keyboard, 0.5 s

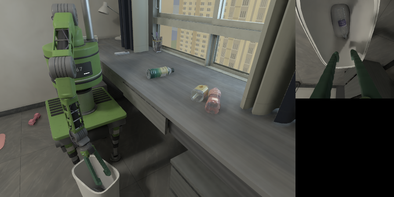R -281 958 717, 38 89 -23, 53 0 85, 54. Camera 1279, 0 49 87, 100 1 0

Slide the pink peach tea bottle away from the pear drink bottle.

> d38 r95 s32 i2 e8 l7
